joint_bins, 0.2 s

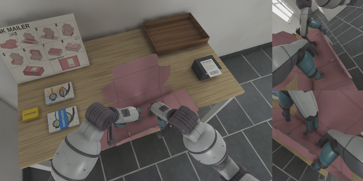R joints 41 16 -25 131 9 -103 25, 578 -77 825, -6 -1 -100, 99 13 -6, 78, tips 21 7 154, 29 105 154, 6 106 154. L joints 62 37 -39 118 63 -80 -33, 617 70 842, 17 7 -98, -12 99 5, 78, tips 21 -8 153, 31 -105 155, 6 -108 154. Torso joints 421. Base. Camera 329 132 1658, 47 -17 -87, -33 -94 1

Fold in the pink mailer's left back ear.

128 128 128 128 128 128 128 186 128 128 128 128 130 128 128 129 128 123 131 137 129 134 131 141 138 128 122 128 128 131 128 128 134 128 128 128 128 128
